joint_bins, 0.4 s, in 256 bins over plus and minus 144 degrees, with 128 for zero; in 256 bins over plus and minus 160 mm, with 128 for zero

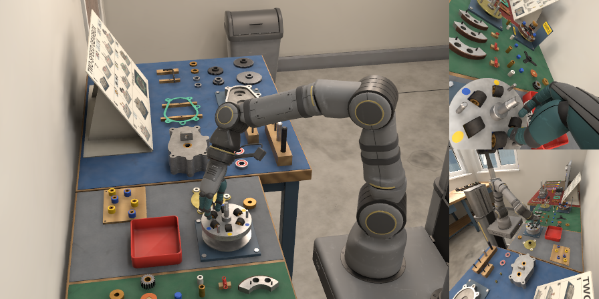R joints 23 4 -7 111 41 64 -96, 423 -80 73, -1 0 -100, 66 75 0, 11, tips 13 22 105, 13 56 105, 5 37 63. Torso joints 443. Base. Camera 547 993 979, -12 -82 -56, -99 15 -1

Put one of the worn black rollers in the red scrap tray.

128 128 128 128 128 128 128 15 128 133 128 128 125 128 128 128 128 128 128 128 128
